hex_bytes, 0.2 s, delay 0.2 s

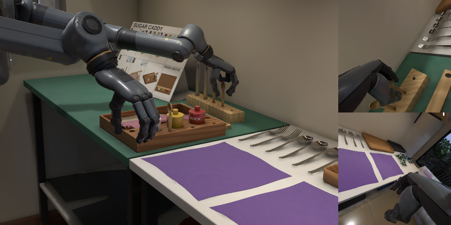R -69 308 894, 0 100 0, 88 0 -48, 55, tips 16 11 124, 27 82 125, 6 83 125, -16 83 121. L 193 376 1514, 7 99 10, -98 8 -15, 24, tips 16 -26 124, 25 -67 125, 6 -67 124, -13 -40 66. Base. Camera 1264, 0 29 96, 100 -2 0

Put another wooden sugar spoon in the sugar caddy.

8008008008008008006B3800800800800800800800800800800800800800800800800800800DB080C7BB7FE802840801800834800800800800800800800
